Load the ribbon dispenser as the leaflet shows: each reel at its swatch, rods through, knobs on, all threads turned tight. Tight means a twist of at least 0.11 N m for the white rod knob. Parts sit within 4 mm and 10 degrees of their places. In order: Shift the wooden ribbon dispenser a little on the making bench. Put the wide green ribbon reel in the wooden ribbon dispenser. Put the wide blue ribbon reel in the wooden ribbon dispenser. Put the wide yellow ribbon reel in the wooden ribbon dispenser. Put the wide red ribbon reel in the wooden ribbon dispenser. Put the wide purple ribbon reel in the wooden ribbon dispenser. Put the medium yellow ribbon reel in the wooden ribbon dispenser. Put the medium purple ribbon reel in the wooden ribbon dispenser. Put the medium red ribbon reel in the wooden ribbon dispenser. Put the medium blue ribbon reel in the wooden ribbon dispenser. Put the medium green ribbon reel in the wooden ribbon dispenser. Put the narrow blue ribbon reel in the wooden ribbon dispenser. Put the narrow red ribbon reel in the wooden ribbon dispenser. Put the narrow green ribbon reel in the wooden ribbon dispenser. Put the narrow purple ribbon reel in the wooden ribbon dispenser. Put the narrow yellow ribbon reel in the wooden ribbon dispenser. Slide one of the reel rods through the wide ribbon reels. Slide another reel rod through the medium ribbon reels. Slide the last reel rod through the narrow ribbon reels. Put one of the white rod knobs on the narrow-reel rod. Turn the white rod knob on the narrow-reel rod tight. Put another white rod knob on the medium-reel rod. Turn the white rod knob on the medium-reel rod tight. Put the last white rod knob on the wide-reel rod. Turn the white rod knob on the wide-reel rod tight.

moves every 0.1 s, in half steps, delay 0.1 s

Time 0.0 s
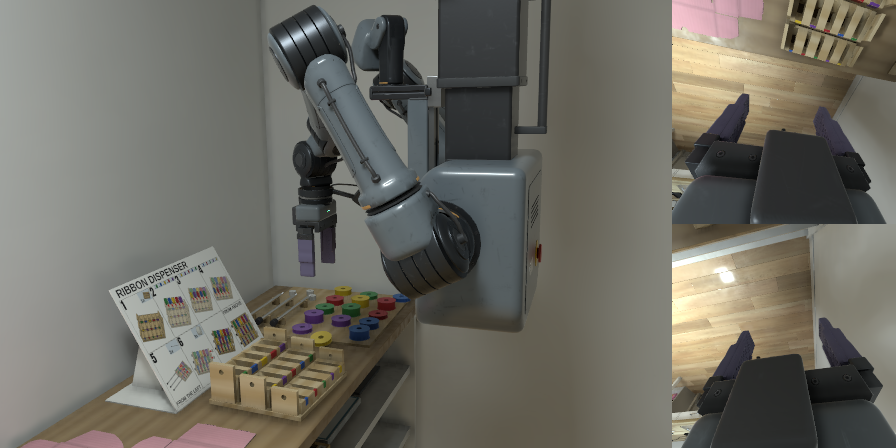C512 R579605697500600500536500593094e535503642 L488592570500600500536500593094e489491497

hold
R500498500 L500498500
R500490500e500490500 L500490500e500490500
R500478500e500478500 L500478500e500478500
R500468500e501468502 L500468500e500468500
R500462500e500462500 L500462500e500462500
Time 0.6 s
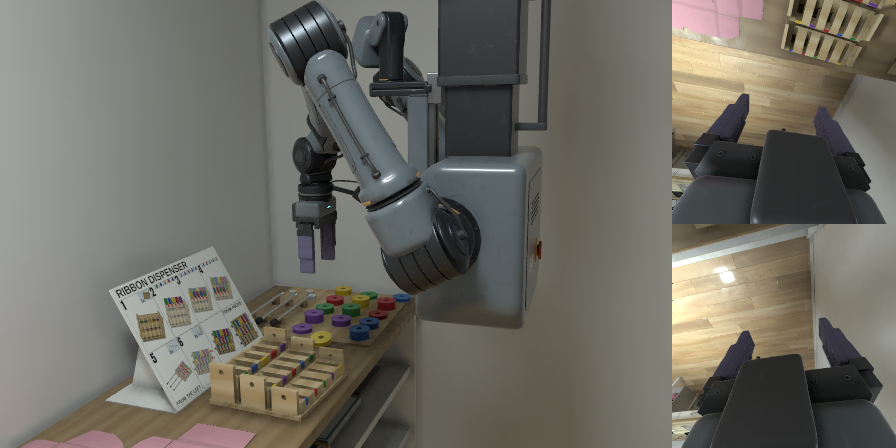C512 R579602697500600500536500593094e535499642 L488589570500600500536500593094e489486497

R500454500e501456497 L500454500e502458499
R500448500e500454496 L500448500e503456497
R500450500e501456497 L500450500e503456497
R500458500e500458500 L500458500e502458499
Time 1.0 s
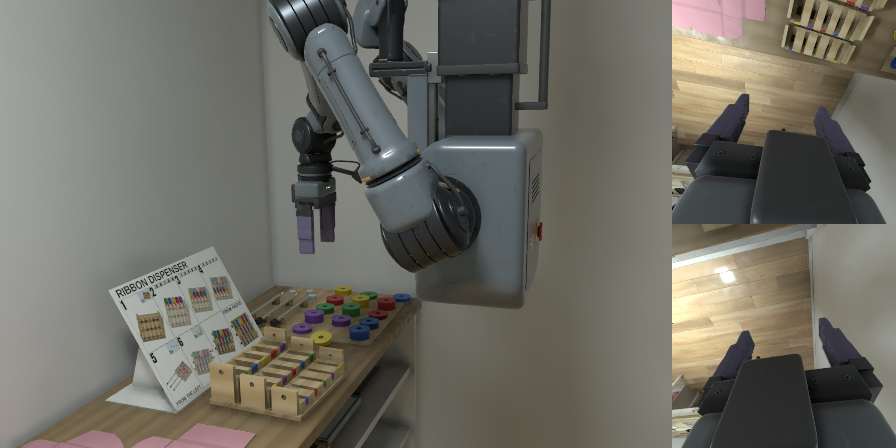C512 R579591697500600500536500593094e535489641 L488578570500600500536500593094e490477496

R500460500e500460500 L500460500e500460500
R500462500e501462502 L500462500e498462501
R500460500e500460500 L500460500e500460500
R500462500e501460502 L500462500e499460503
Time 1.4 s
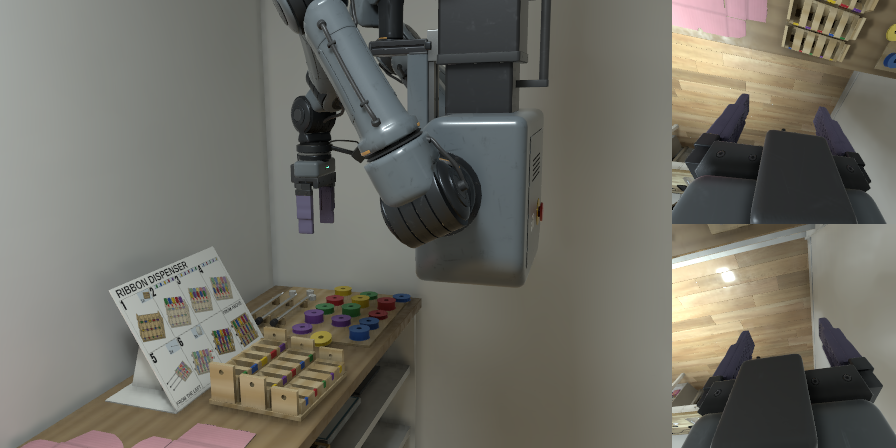C512 R579582697500600500536500593094e535480641 L488569570500600500536500593094e490468496

R500460500e500458500 L500460500e499460503
R500462500e501460502 L500462500e499460503
R500460500e500460500 L500460500e500458500
R500460500e500460500 L500458500e500458500
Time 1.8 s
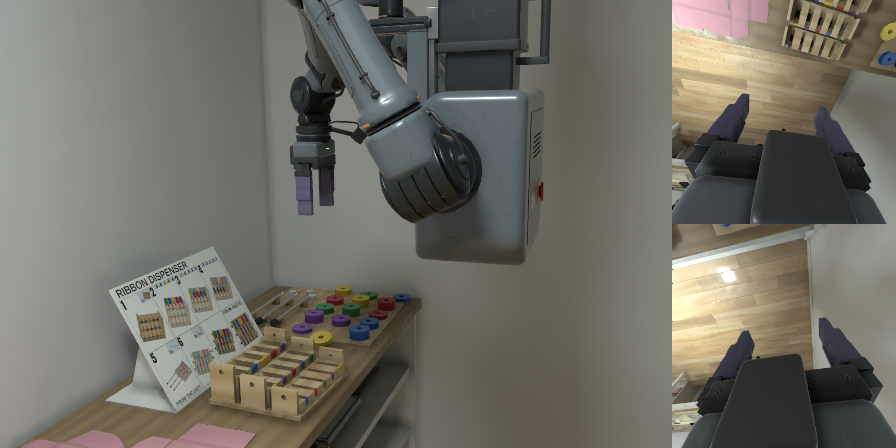C512 R579573697500600500536500593094e535471642 L488561570500600500536500593094e489459496

R500458500e500458500 L500458500e500458500
R500458500e500458500 L500460500e500458500
R500458500e500458500 L500458500e500458500
R500458500e500458500 L500458500e500458500
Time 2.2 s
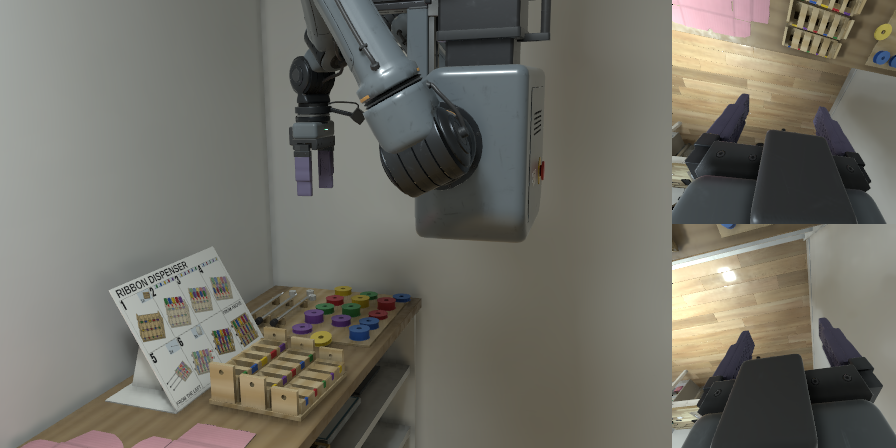C512 R579564697500600500536500593094e535462642 L488551570500600500536500593094e489450496

R500460500e500458500 L500458500e500458500
R500462500e500460500 L500462500e498460501
R500460500e500460500 L500460500e500460500
R500462500e498462501 L500462500e499460503
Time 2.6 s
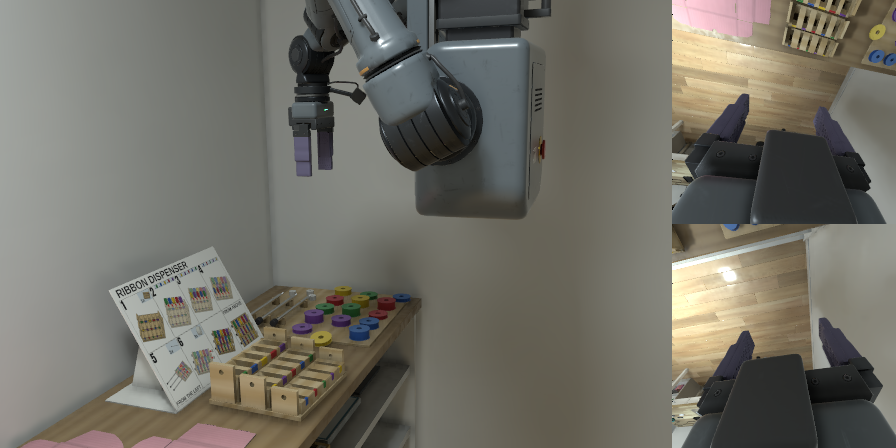C512 R579555697500600500536500593094e535453642 L488542570500600500536500593094e489441496

R500470500e498464505 L500470500e496462506
R500482500e500474504 L500482500e496474506
R500490500e501488502 L500492500e499488503
hold
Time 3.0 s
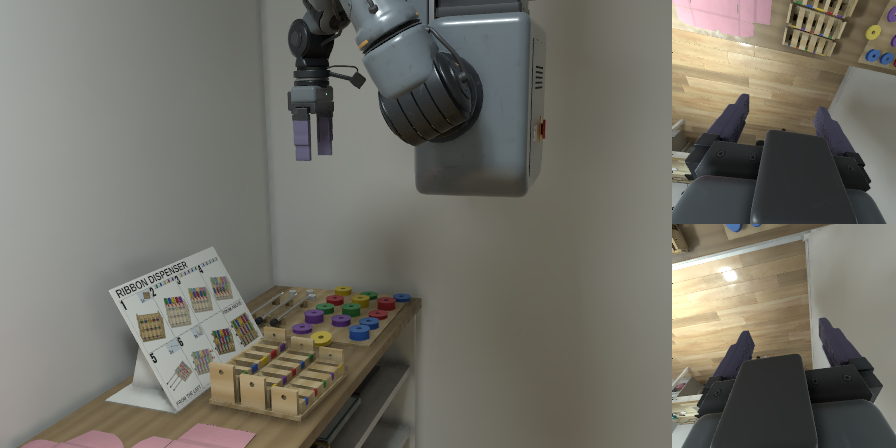C512 R579550697500600500536500593094e535447643 L488537570500600500536500593094e489435497

R500498500
hold
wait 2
L499504498
L497514497500496500500
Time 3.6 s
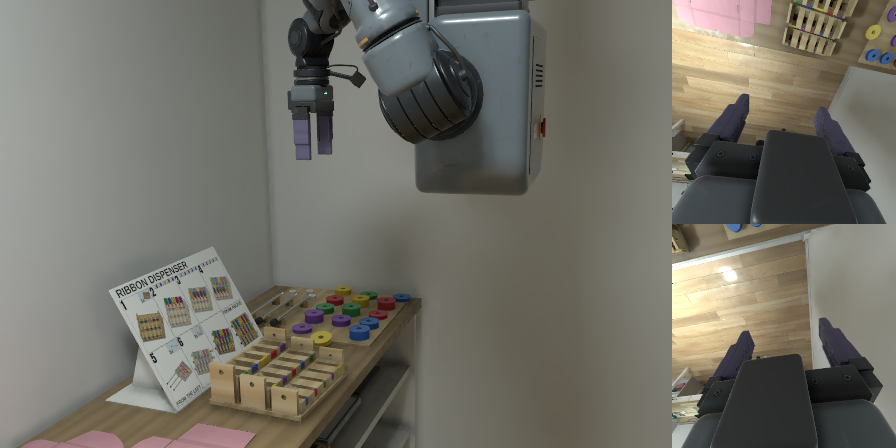C512 R579549697500600500536500593094e535448642 L488537570500600500536500593094e489435497

L494530496500494500500e475516508
L491544493500492500500e461526511
L491554488499490498500e456532513
L491564484497490499500e450538516
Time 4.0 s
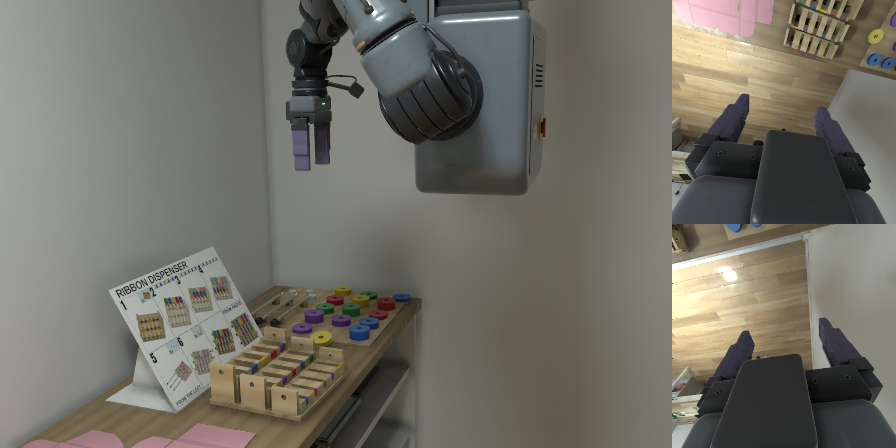C512 R579549697500600500536500593094e535448642 L486544569500600500532500595094e481440499

L494576479498488501500e444548516
L496584474498488501500e439558516
L500588468498488501500e438566516
L505592464497488503500e438574518
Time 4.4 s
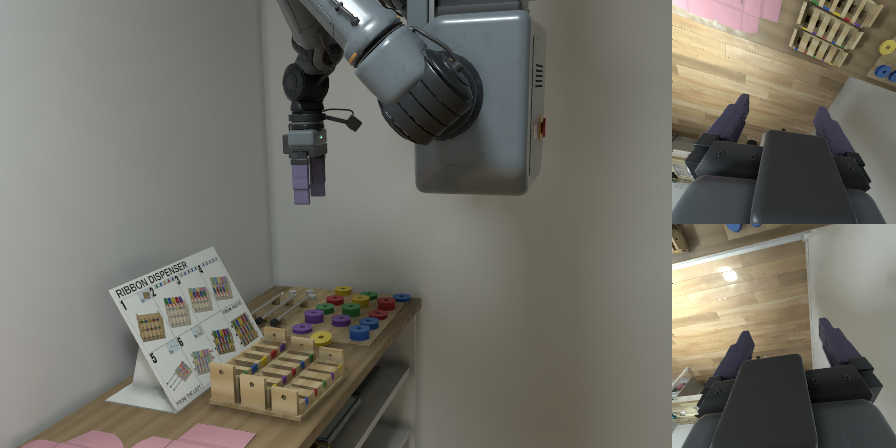C512 R579549697500600500536500593094e535447642 L485562564501600498523502597094e468452503

L512594459497490503500e440582517
L519592456497492503500e444588516
L525586455499492503500e449594514
L532582455498494501500e454598508
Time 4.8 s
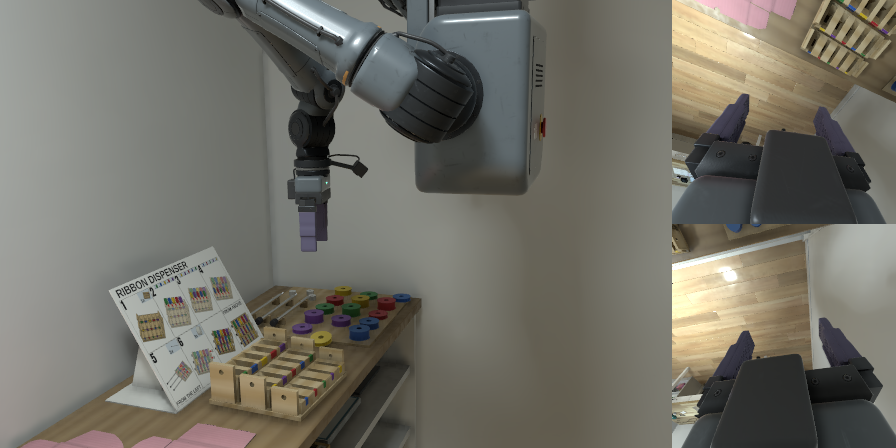C512 R579549697500600500536500593094e535447642 L488582555499600496516504599094e456472506

L535574454e464598508
L539566457501498502500e473594507
L542558460e479592506
L543550461503500501500e484590502
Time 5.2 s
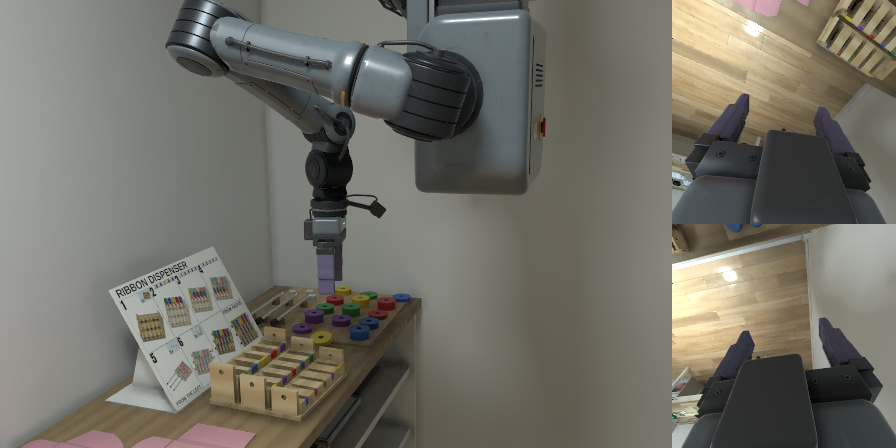C512 R579549697500600500536500593094e535448642 L496598545499600496513504599094e449493508

L540542467504502499500e491580499
L536534473504502499500e493570499
L532526478504502499500e497558497
L527518483e500546500
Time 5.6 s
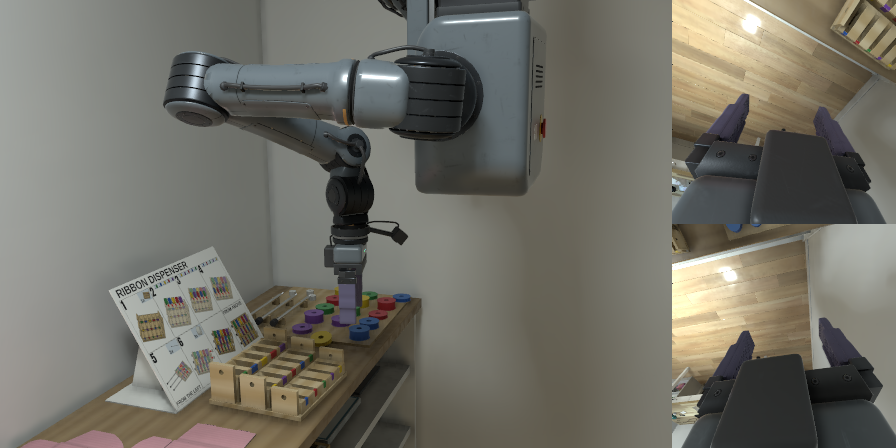C512 R579549697500600500536500593094e535447643 L505607538499600498514502599094e447509507

L520514486502500499500e502536499
L513506495e499522498
L506502498
hold
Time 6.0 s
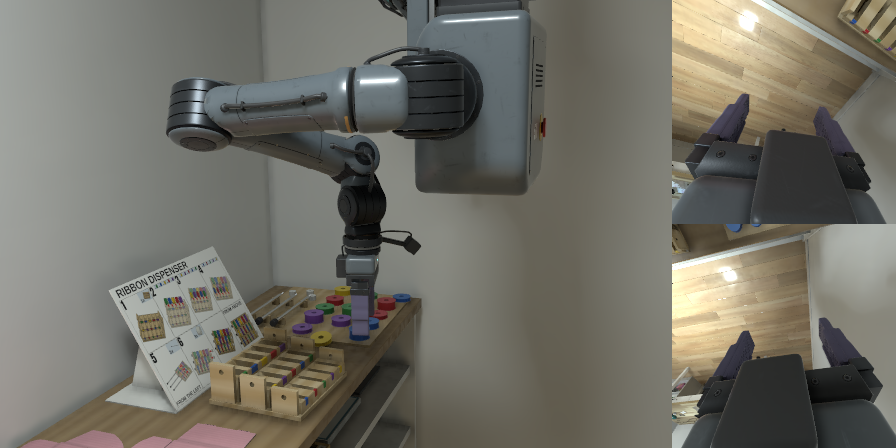C512 R579549697500600500536500593094e535447642 L509609536500600500514500599094e447514507

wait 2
L500500500
R503500501
R504500500501502497500
R505500502503502497500
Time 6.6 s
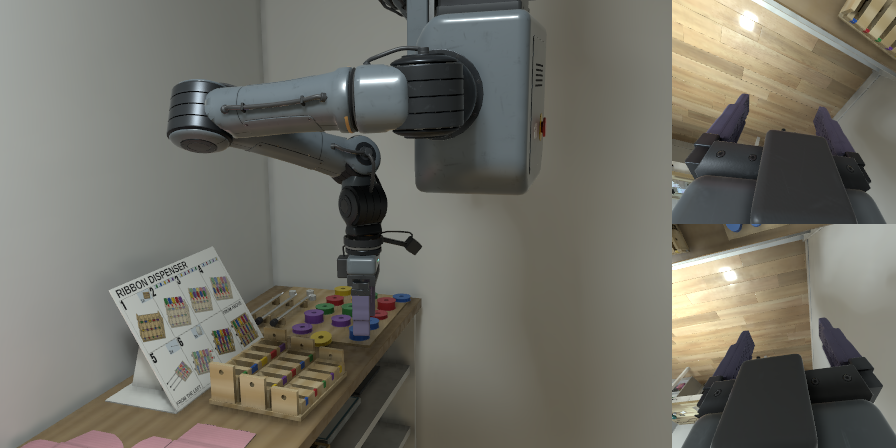C512 R579549697501600500537499593094e535448642 L509609536500600500514500599094e447514507

R505500502503502497500e486512501
R510500503503502497500e482516503
R512500502504502494500e484514502
R512500504506504493500e481514501
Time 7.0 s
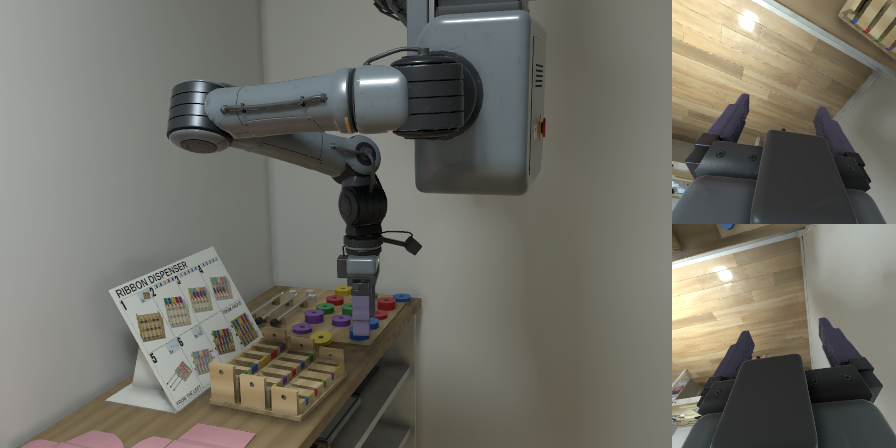C512 R581549698504600503538496592094e531450643 L509609536500600500514500599094e447514507

R513500506506504493500e479518502
R515500505506504493500e477522503
R515498505507504491500e475522501
R517496506509504490500e470526501
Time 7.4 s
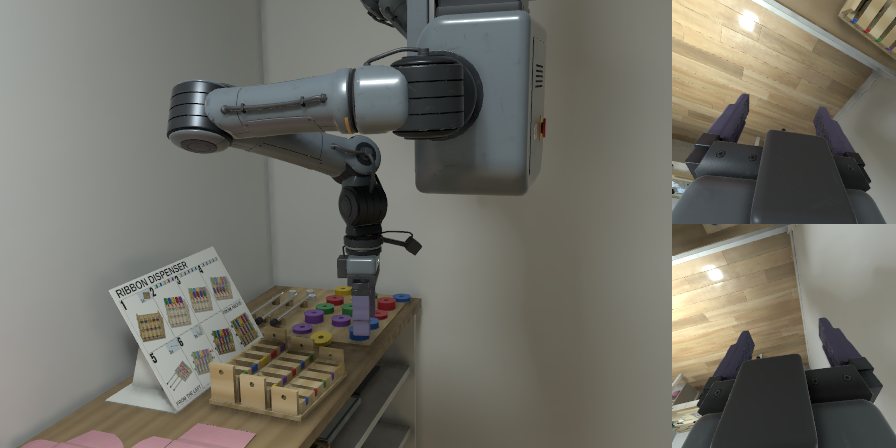C512 R584549699510599508541489591094e526455643 L509609536500600500514500599094e447514507

R518496508509504490500e470530501
R518496508511504489500e468534502
R521492509513504488500e466536501
R521492509512502487500e466538501
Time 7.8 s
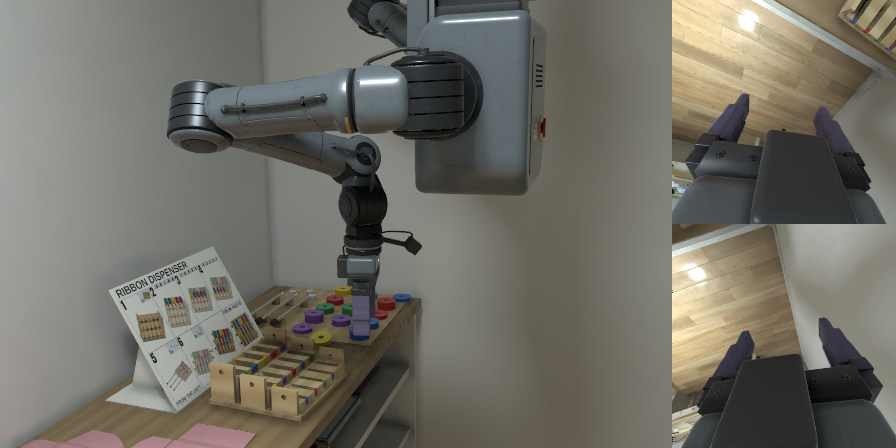C512 R588548701518597516542478588094e519462643 L509609536500600500514500599094e447514507

R519490510512502487500e466544501
R517488510514502486500e465548499
R518486512514502486500e468552500
R514484514516502485500e469554497
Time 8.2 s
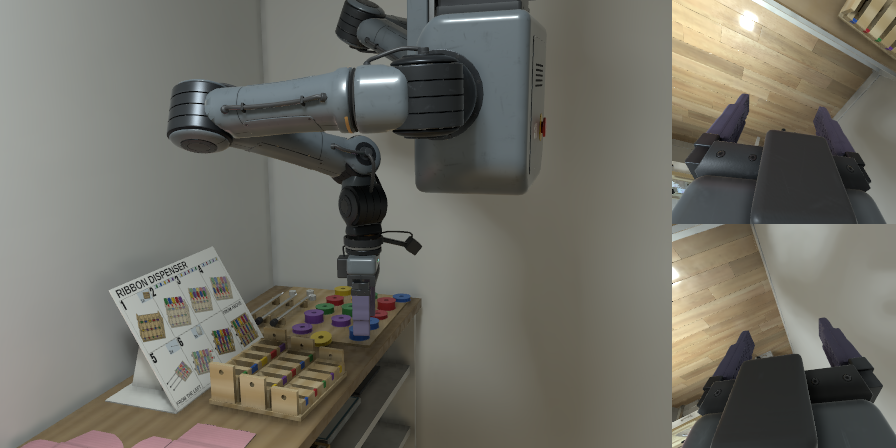C512 R592546703529593525540465585094e512472643 L509609536500600500514500599094e447514507

R512482514517500484500e465560494
R510480513517498484500e468566496
R508480514517496484500e470568495
R505478517519496484500e473570491
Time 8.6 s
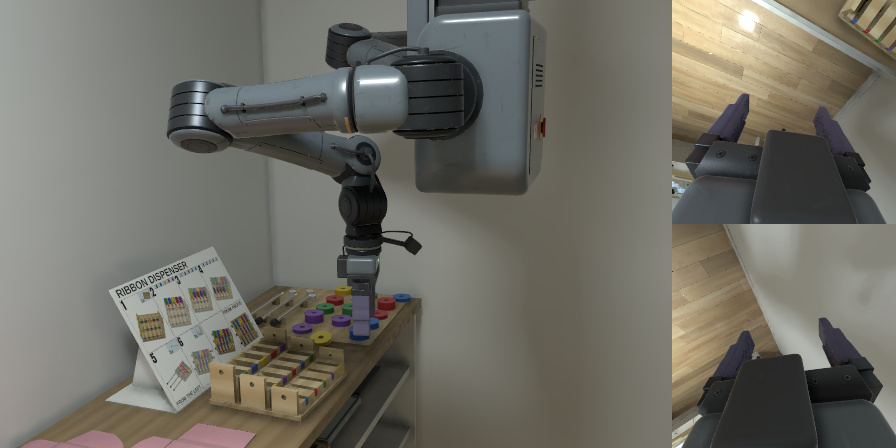C512 R595541707539584537534450579094e505486642 L509609536500600500514500599094e447514507

R499476518520494486500e475574491
R494476517520492486500e478576489
R490476517519490484500e479582485
R483478517519488484500e485588484
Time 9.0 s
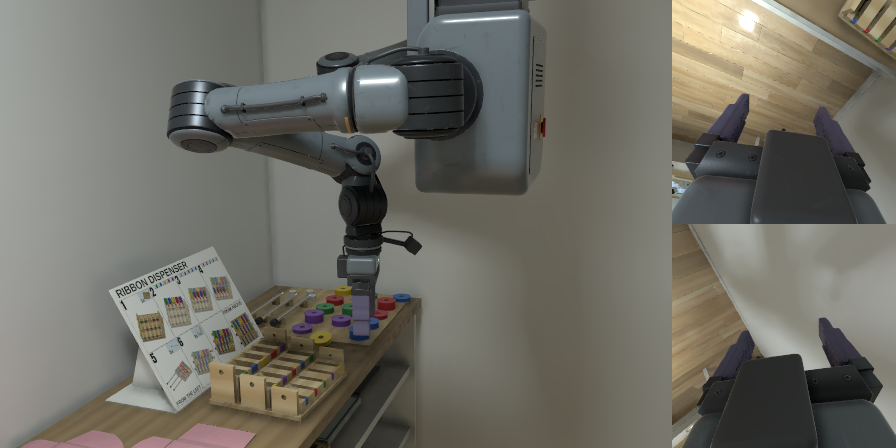C512 R593536710546573551523435572094e500503640 L509609536500600500514500599094e447514507

R477478518520486486500e491590484
R473480517520484486500e494590479
R465482516518482486500e497592475
R458488514518480486500e503594471
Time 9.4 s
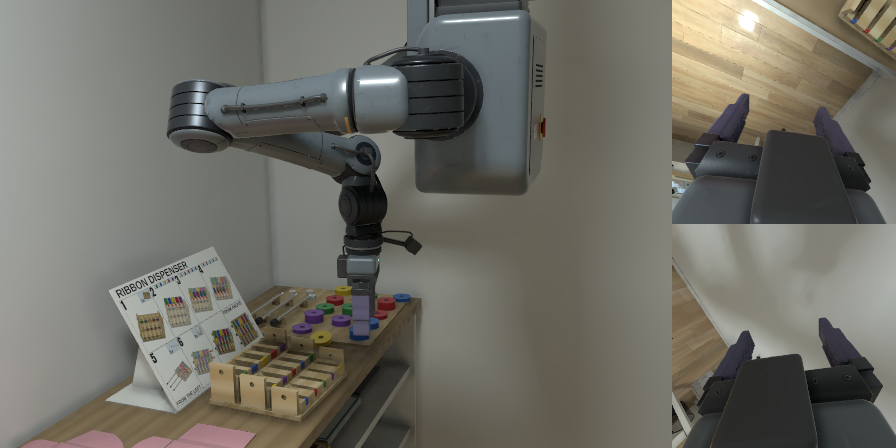C512 R587531714546559567507423563094e499523635 L509609536500600500514500599094e447514507

R451492513516478487500e512594470
R445498509514474488500e518594469
R440504507513472488500e523594467
R436512502512472491500e530592462
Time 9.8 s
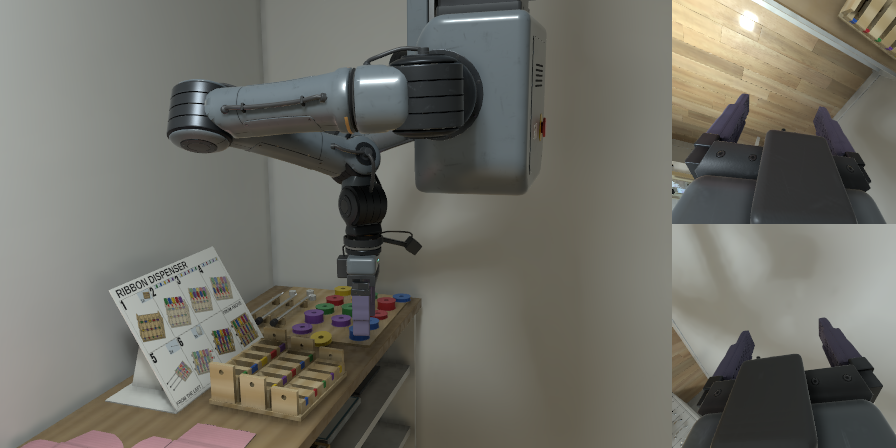C512 R575531716537546580488416554094e502544628 L509609536500600500514500599094e447514507

R431518495510470492500e537592457
R427526490507466491500e544590454
R421534491504460488500e549586455
R409538493500452474500e558580455
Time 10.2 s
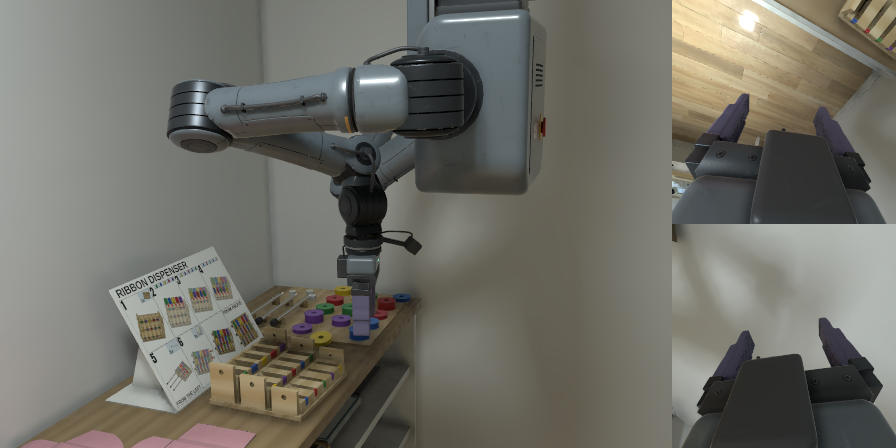C512 R559536714519539590469415543094e512563618 L509609536500600500514500599094e447514507

R390546499497440454500e564576455
R367562501492424432500e572570458
R353586492491412418500e579564462
R351614471492402409500e585560460
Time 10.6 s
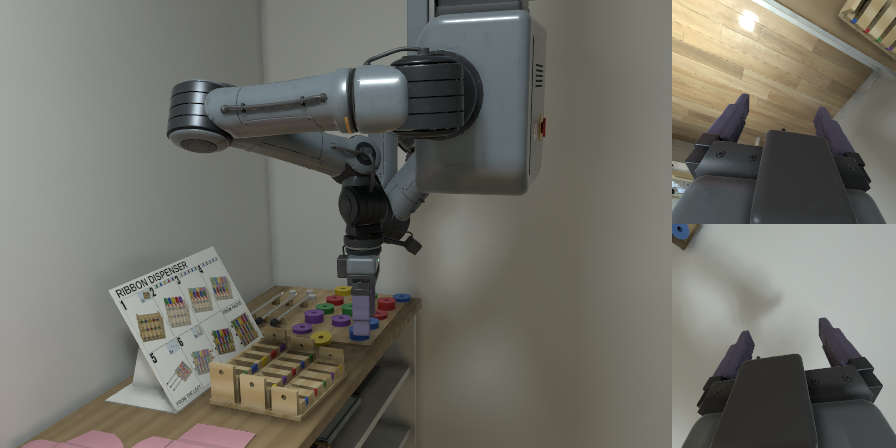C512 R531550714488543590418445515094e527579608 L509609536500600500514500599094e447514507

R360644446490398409500e589554458
R377666420487394413500e591548457
R403684392486390417500e597540457
R431688375488384421500e603534461
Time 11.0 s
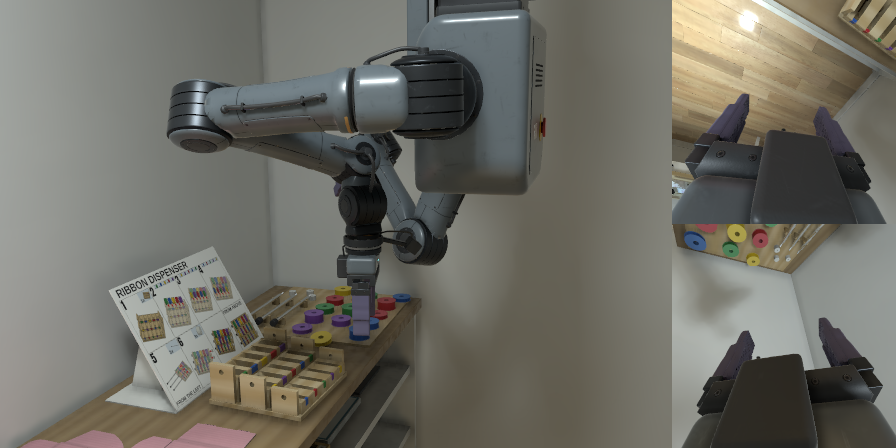C512 R505585696462568563416504445094e547589599 L509609536500600500514500599094e447514507

R454654391503374417500e604526491
R462576453534370418500
R460498518557380428500
R452456547565390435500
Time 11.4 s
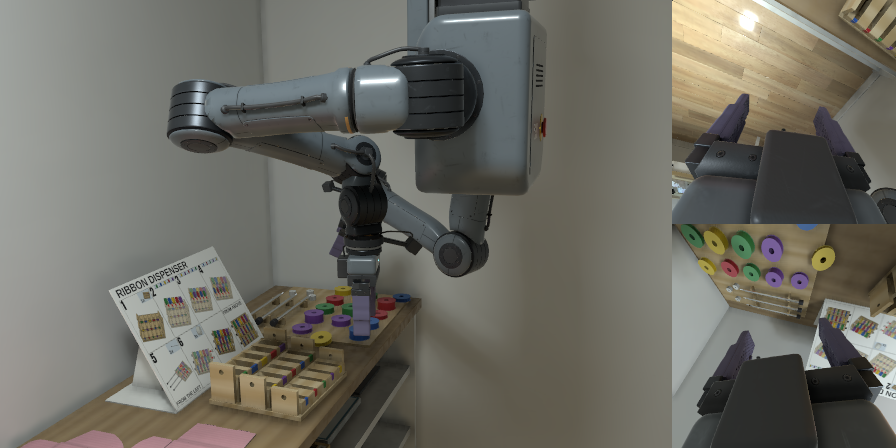C512 R495605684463582544505549413094e567593605 L509609536500600500514500599094e447514507

R452448547567396435500
R454458536566400433500
R458470525563404432500
R464482517560404429500
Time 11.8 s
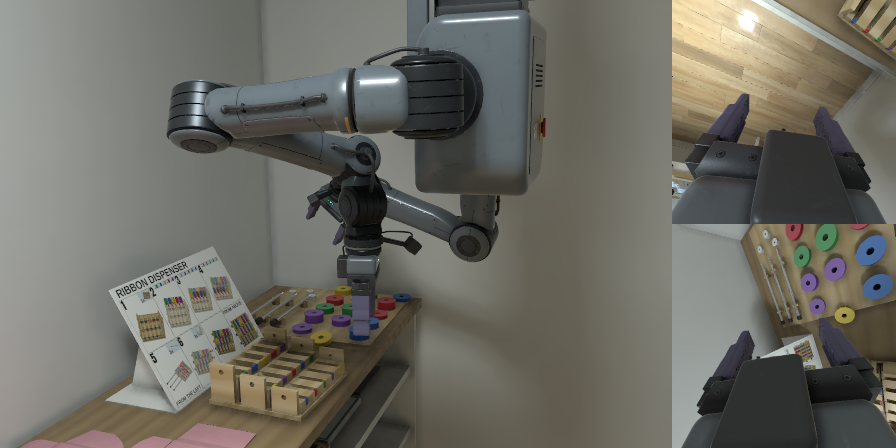C512 R486597692467576556581553475094e578588628 L509609536500600500514500599094e447514507

R470494512558406423500
R478508509554408420500
R483516511552412421500e534450575
R480520510546418432500e528450564
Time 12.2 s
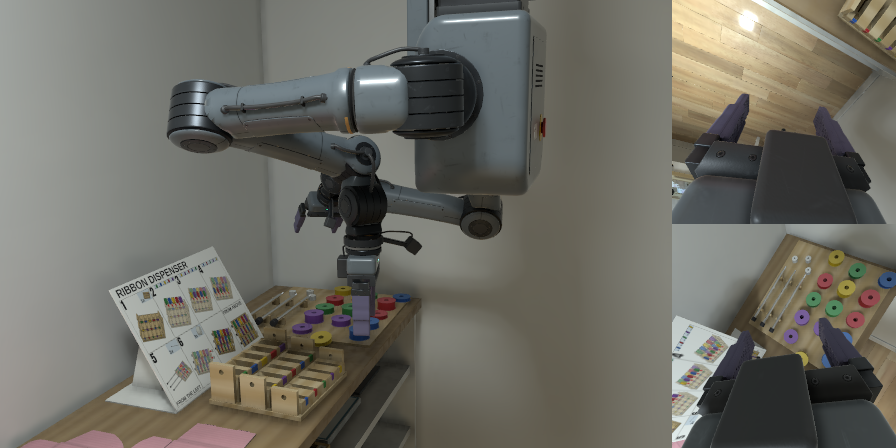C512 R481599693469570564587493549094e585578645 L509609536500600500514500599094e447514507

R477524513537428447500e515460548
R473528507526436457500e505470535
R477532503519440462500e501474530
R485536500514444464500e500474526
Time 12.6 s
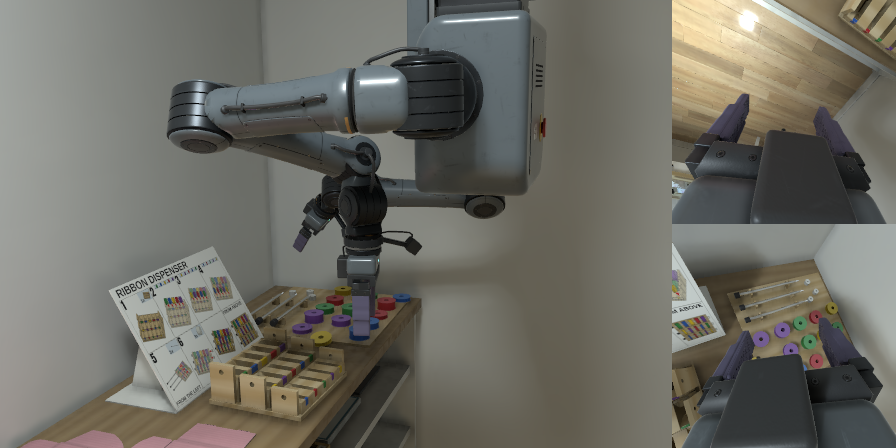C512 R476606695462568563544454577094e587569655 L509609536500600500514500599094e447514507

R499542496509448464500e499476524
R511546496505452464500e501476523
R526548496500454463500e501474523
R538548493498456462500e503472523
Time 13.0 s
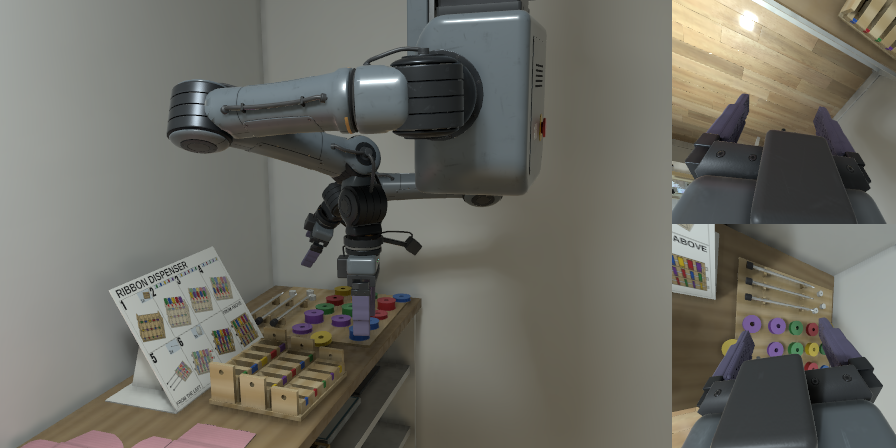C512 R479616694460576551499444583094e588563661 L509609536500600500514500599094e447514507

R550548495496460463500e500472522
R559544496493464462500e500472522
R567538495491466461500e498472522
R569530490488462460500e494468524
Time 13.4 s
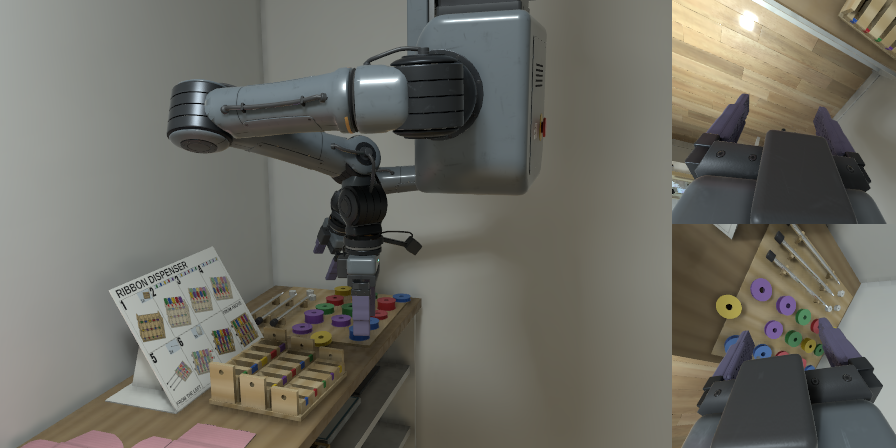C512 R491625692471588538460453579094e588557666 L509609536500600500514500599094e447514507

R562520477488454460500e490462528
R538504465490452470500e483460528
R513496456492456480500e482464525
R499496455492460486500e480468521
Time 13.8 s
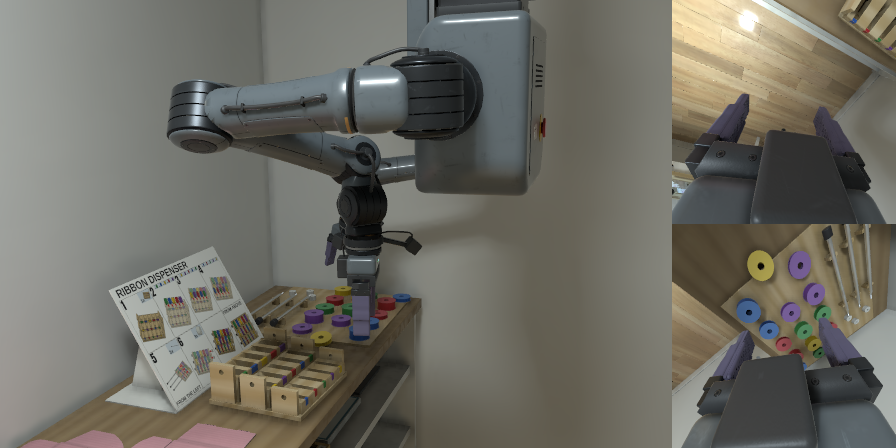C512 R500627685482596524426471561094e586549671 L509609536500600500514500599094e447514507

R497496460494462490500e483470517
R503496464494466491500e489470515
R511496468496470491500e493470514
R514498471494472491500e494474511
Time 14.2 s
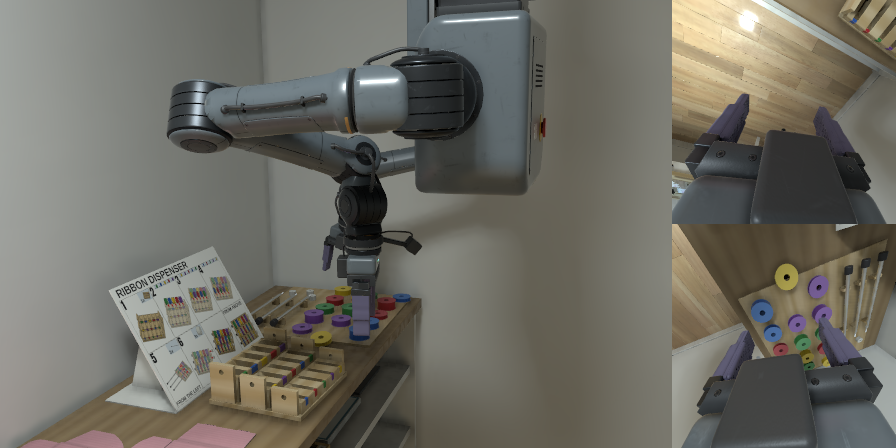C512 R501626677485598516411480540094e583542675 L509609536500600500514500599094e447514507

R517500474494474491500e496474510
R523500476494476491500e497476510
R524500480494480491500e497478508
R525500481494482491500e499480507
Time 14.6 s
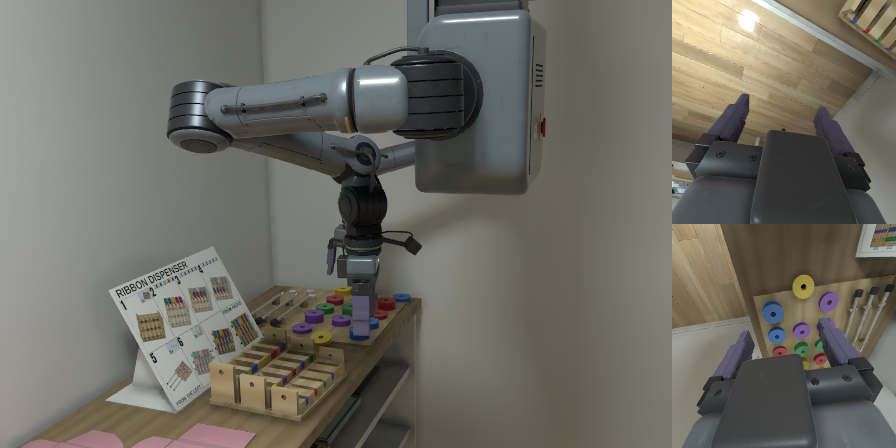C512 R506627672489599509404487524094e583537677 L509609536500600500514500599094e447514507

R523500482494482491500e499480507
R525502486494484491500e500482506
R525500488495486493500e501484504
R523500488495488493500e501486504
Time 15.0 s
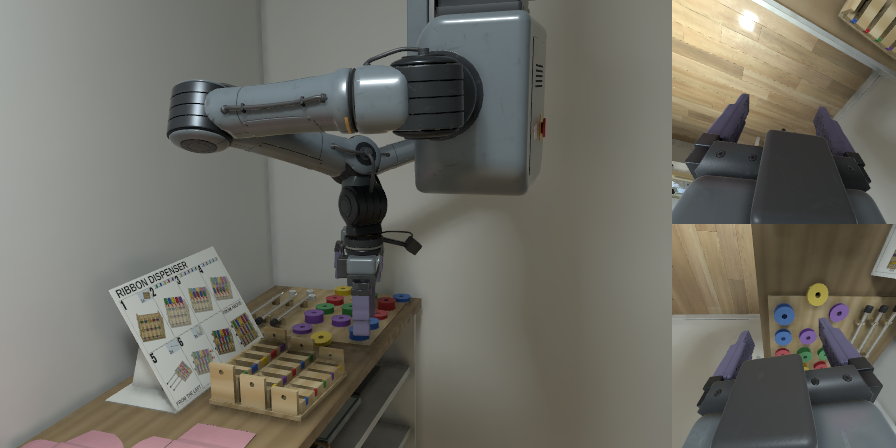C512 R511627669494600505401494512094e583532678 L509609536500600500514500599094e447514507

R522500489495490493500e501488504
R519500493496492495500e503488503
R517500493496492495500e501490502
R512500493499494496500
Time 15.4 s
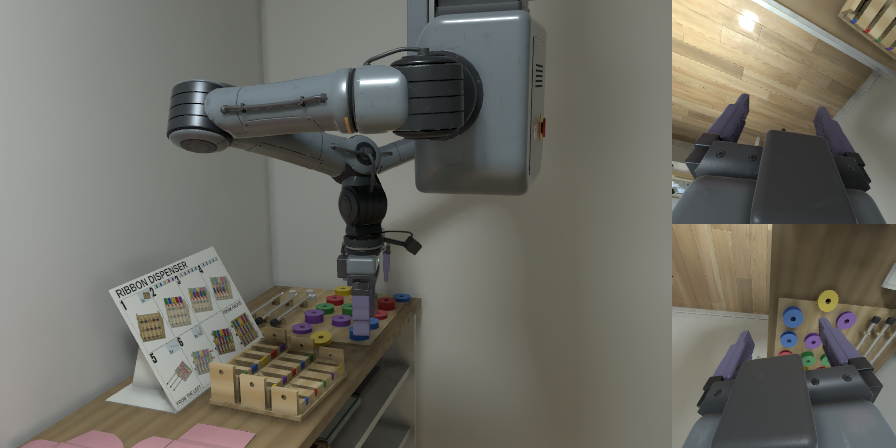C512 R516627667498600501400498505094e583530679 L509609536500600500514500599094e447514507

R511500496499496496500
R511500496497496497500
hold
R504500499
